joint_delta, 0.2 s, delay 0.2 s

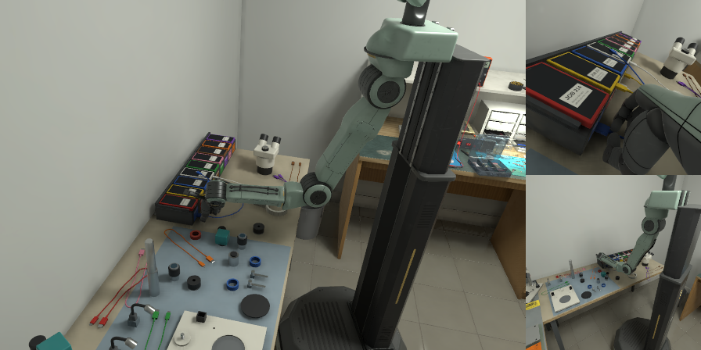R joints 0 17 78 -40 -90 109, 624 -140 777, 27 -7 -96, -26 -97 0, 0, tips 23 45 128, 26 67 130, 8 53 82, -13 49 74. Torso joints 665. Base. Camera 572 1127 1745, -11 -85 -52, -99 9 6

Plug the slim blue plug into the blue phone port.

R498492533500480483506t500493502i498507501m500500508r500500506
